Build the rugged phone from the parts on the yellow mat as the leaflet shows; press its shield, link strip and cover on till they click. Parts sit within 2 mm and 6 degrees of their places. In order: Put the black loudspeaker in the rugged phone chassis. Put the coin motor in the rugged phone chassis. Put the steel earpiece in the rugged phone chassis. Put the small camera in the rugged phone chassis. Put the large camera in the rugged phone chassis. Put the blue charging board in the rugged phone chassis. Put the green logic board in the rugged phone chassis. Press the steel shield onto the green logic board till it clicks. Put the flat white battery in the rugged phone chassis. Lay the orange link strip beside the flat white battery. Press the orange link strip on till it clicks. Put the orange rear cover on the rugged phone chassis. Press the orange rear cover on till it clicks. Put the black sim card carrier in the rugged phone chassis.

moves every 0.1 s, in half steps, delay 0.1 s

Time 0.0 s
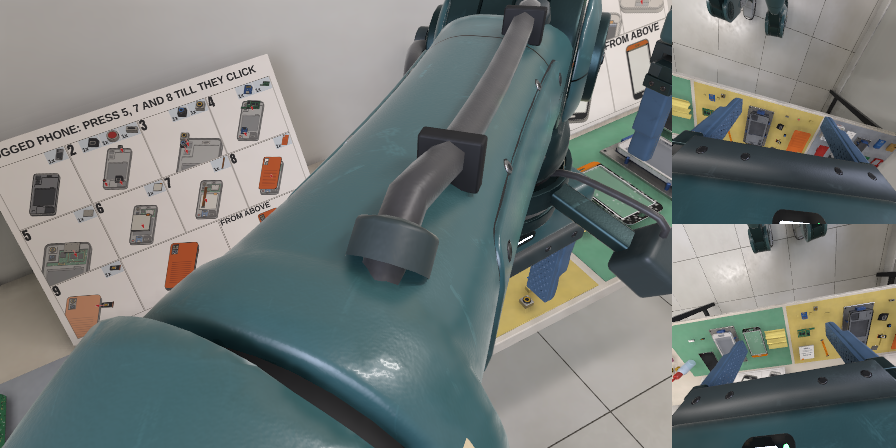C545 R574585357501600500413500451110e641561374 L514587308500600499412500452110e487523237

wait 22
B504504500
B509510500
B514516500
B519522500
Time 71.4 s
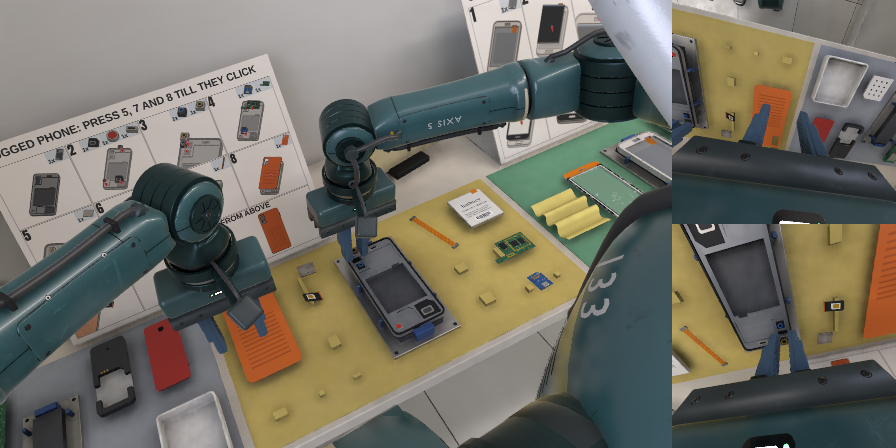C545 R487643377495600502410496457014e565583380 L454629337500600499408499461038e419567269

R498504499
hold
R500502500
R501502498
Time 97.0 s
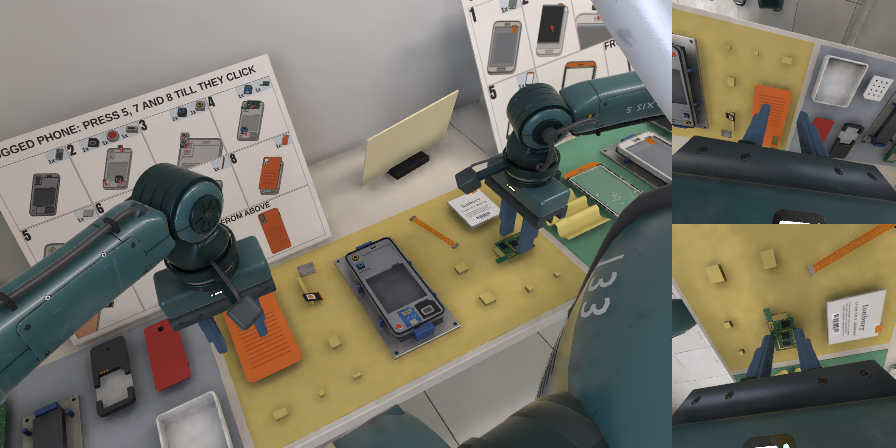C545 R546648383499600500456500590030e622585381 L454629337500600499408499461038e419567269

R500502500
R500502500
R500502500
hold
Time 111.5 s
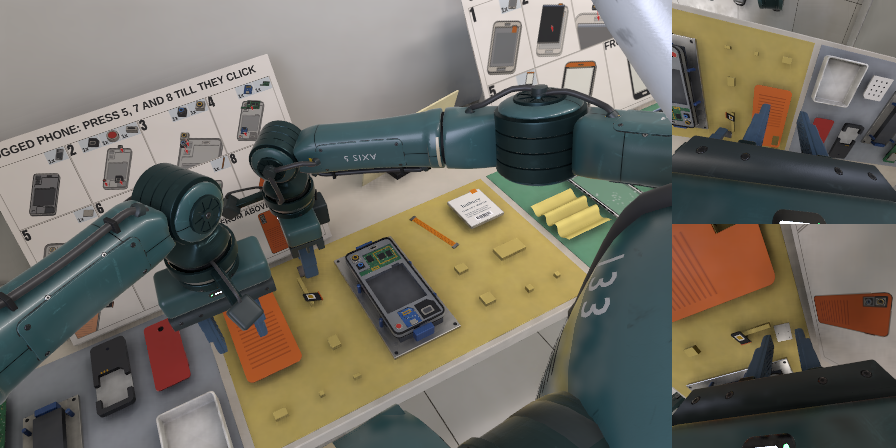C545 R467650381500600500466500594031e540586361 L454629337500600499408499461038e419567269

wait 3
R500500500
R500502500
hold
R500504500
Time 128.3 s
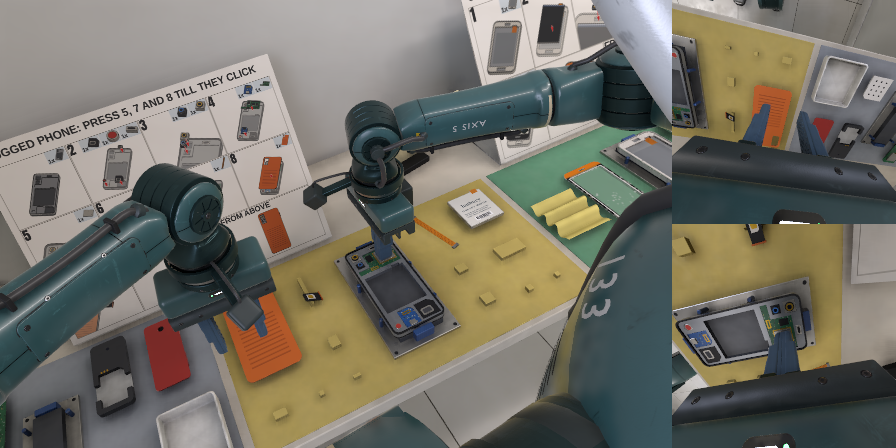C545 R496646379500600500456500590000e573587382 L454629337500600499408499461038e419567269

hold
R500496500
hold
R500500500500500500508
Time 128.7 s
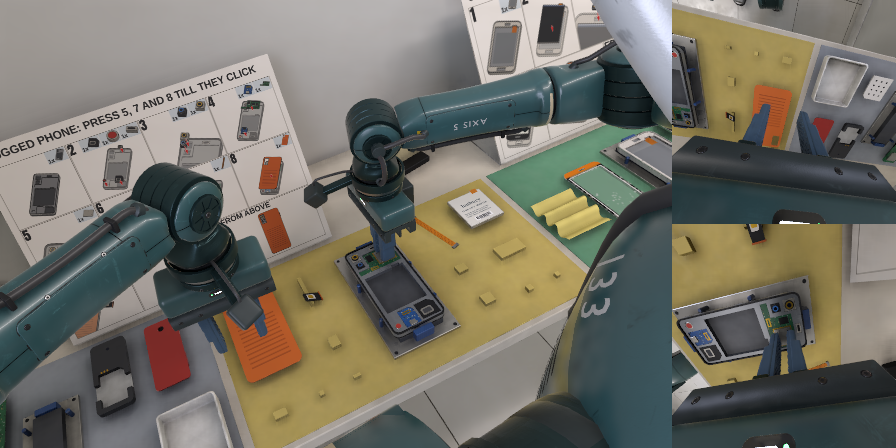C545 R497645380500600500456500590010e573587382 L454629337500600499408499461038e419567269

hold
R502500501500500500507
hold
R503500499500500500503
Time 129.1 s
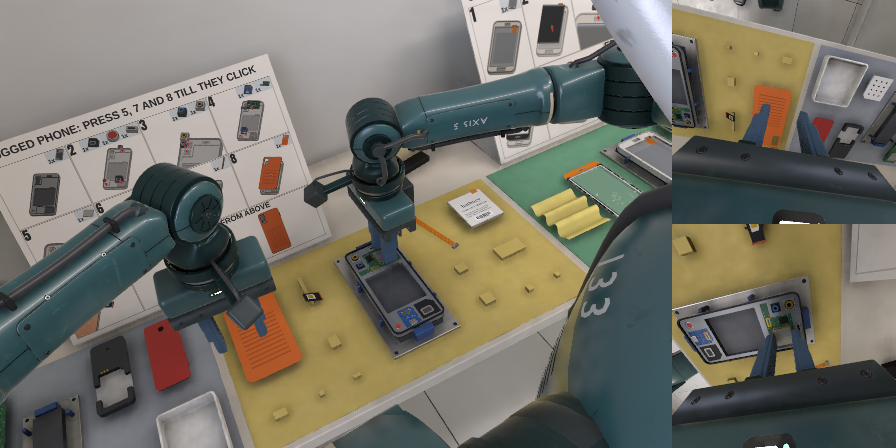C545 R497645380500600500457500590025e573587382 L454629337500600499408499461038e419567269

hold
hold
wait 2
R497502501
R497504501
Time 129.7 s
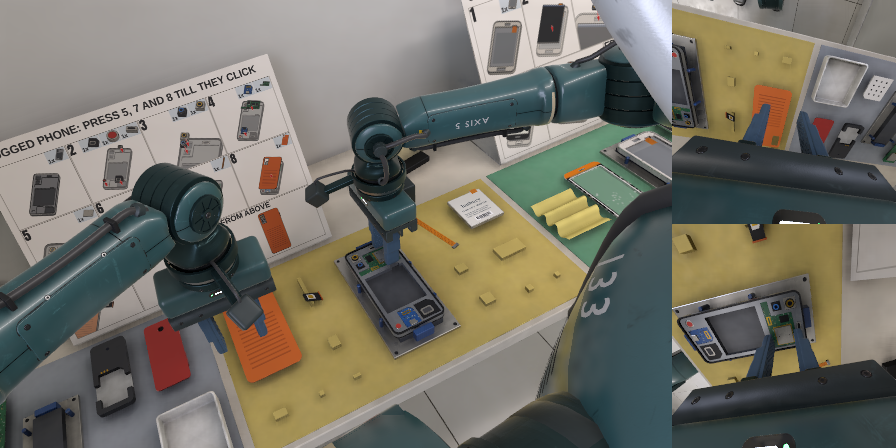C545 R497645380500600500457500590028e573587382 L454629337500600499408499461038e419567269

R497506501
R498506499
R498504499
hold
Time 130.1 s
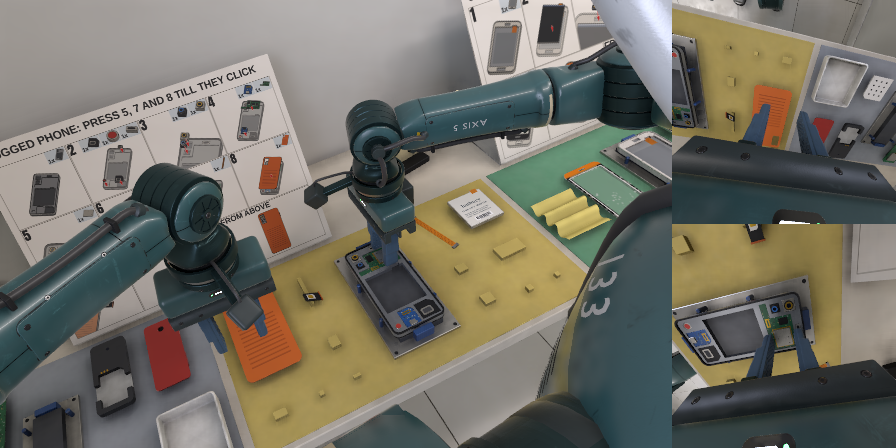C545 R497646380500600500456500590028e573587382 L454629337500600499408499461038e419567269

R499502502
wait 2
R500502500500502500497
R500502500500502500496
R500502500500500500500
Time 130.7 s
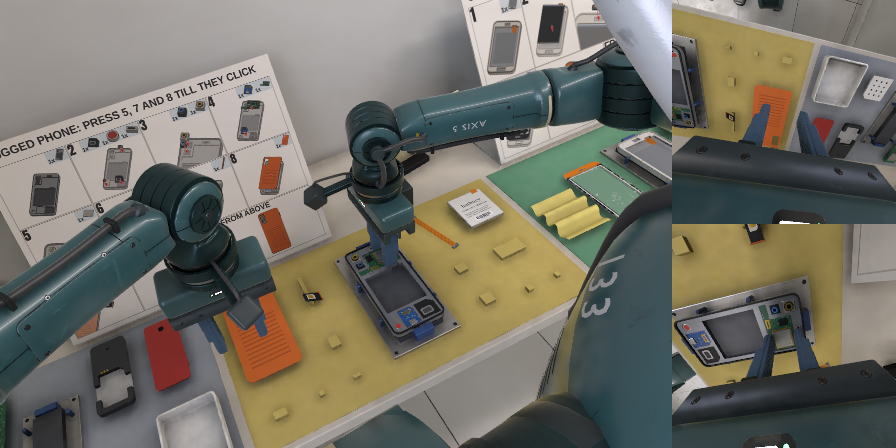C545 R497646380500600500457500590024e573587382 L454629337500600499408499461038e419567269

R500502500500500500497
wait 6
R500500500
hold
hold
R500498500
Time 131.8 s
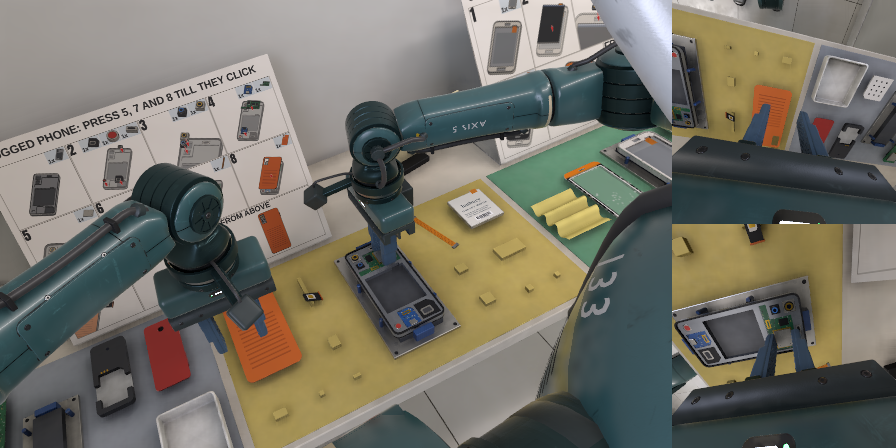C545 R497646380500600499457500590022e573587382 L454629337500600499408499461038e419567269

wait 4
R502502501
hold
R500502500
hold
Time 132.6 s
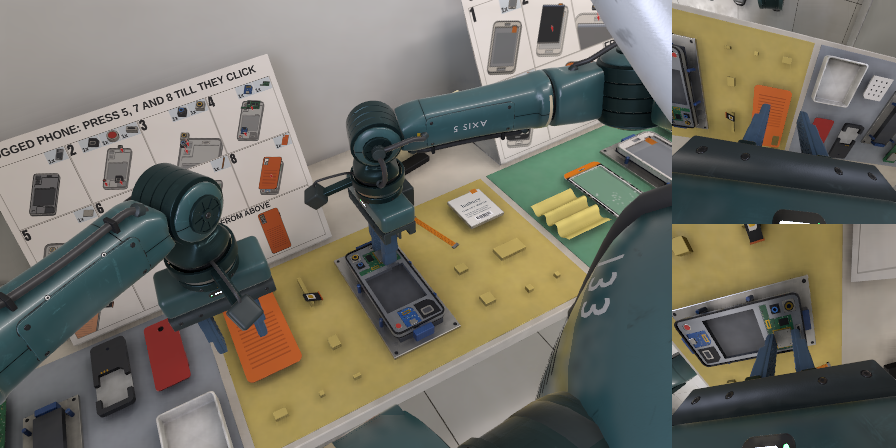C545 R497646380500600500457500590022e573587382 L454629337500600499408499461038e419567269

R498502499
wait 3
R499502502500500500506
hold
hold
R500502500
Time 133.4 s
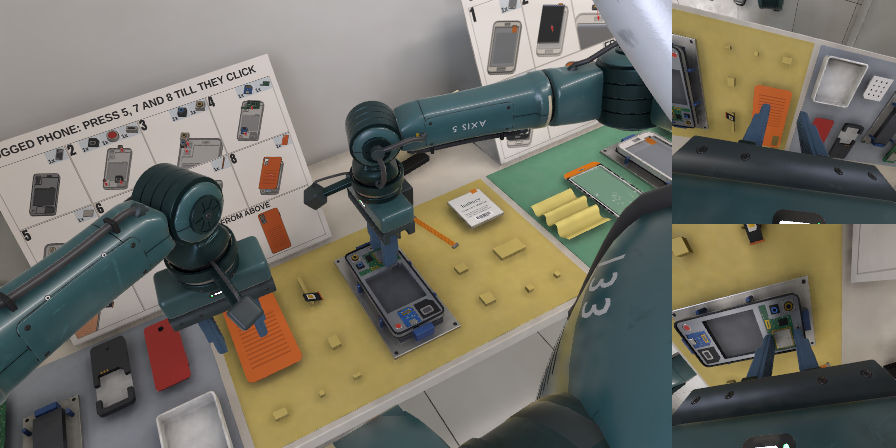C545 R497646380500600500457500590028e573587382 L454629337500600499408499461038e419567269

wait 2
R500500500
R500498500
R500494500
R500490500500500500506
R504488501
R508486507500500500510
